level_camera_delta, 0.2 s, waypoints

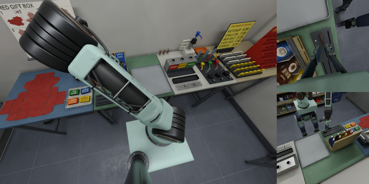R -127 660 396, -1 100 1, 21 2 -98, 21. Base. Camera 757, 0 87 50, 100 0 0

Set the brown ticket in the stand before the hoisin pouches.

R518500490499500499500 B500500500
